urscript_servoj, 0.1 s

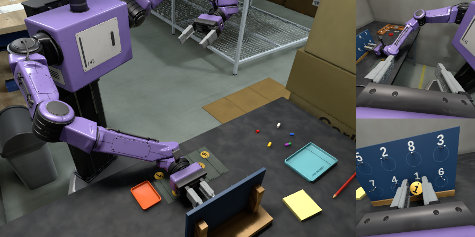R joints 81 29 68 73 -34 83 96, 751 -255 919, 92 -38 -2, -38 -92 0, 29. L joints 150 58 31 108 28 -77 101, 441 143 1139, -14 -92 -37, -97 21 -14, 94. Torso joints 720. Camera 904 -635 1554, -42 63 -65, 83 56 1
servoj([1.4054, 0.5121, 1.1831, 1.2727, -0.5957, 1.4500, 1.6712]) # right
rq_move(175) # right
servoj([2.6254, 1.0141, 0.5342, 1.8801, 0.4871, -1.3391, 1.7604]) # left
rq_move(0) # left
set_torso([0.720])

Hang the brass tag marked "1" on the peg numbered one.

servoj([1.4041, 0.5113, 1.1834, 1.2679, -0.5945, 1.4450, 1.6728]) # right
rq_move(179) # right
